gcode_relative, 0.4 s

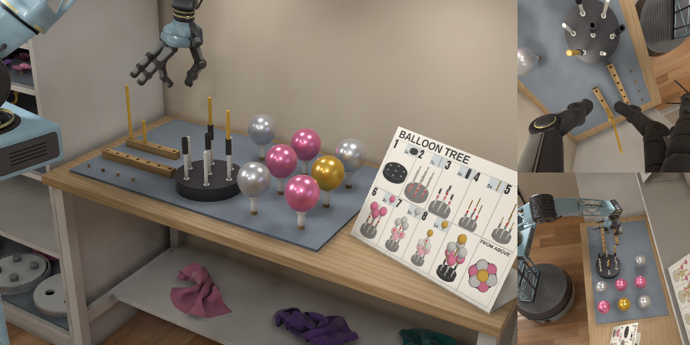R 728 144 294, -7 10 -99, -94 34 10, 36, tips 0 -31 176, 30 124 157, 0 28 178, -30 125 157. Camera -535 -1323 910, 67 61 -43, 68 -74 0

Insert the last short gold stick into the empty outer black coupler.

G91 G1 X5.7 Y84.2 Z-29.3 A1.4 B-0.2 C-0.1 S36.6
